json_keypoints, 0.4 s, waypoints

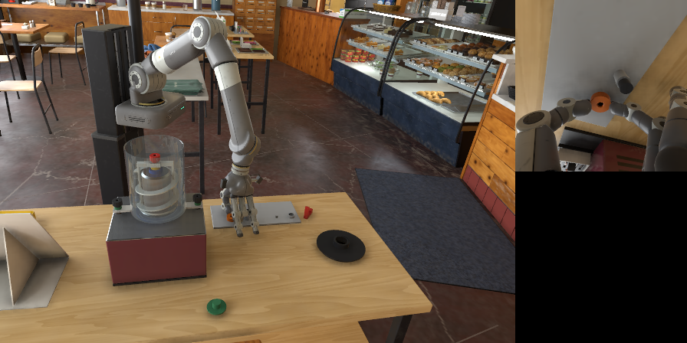R 519 -321 21, -10 -12 -99, 69 -72 2, 27, tips 0 -27 158, 30 117 163, 0 23 160, -30 114 166. Base. Camera 800 -1384 787, -16 87 -47, 97 21 6
{"arm": {"points": [530.4, -306.6, 139.5, 502.2, -304.1, 20.6, 534.9, -338.0, 21.4], "thumb": [0.0, -27.3, 157.7], "index": [30.3, 117.0, 163.5], "middle": [0.0, 23.1, 159.6], "ring": [-30.3, 113.5, 166.3]}, "base": [0.0, 0.0, 0.000]}

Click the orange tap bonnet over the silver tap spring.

{"arm": {"points": [529.6, -306.2, 151.4, 506.5, -309.0, 32.6, 528.9, -332.3, 33.2], "thumb": [0.0, -22.3, 155.7], "index": [30.3, 109.0, 169.5], "middle": [0.0, 15.1, 156.6], "ring": [-30.3, 108.5, 169.2]}}
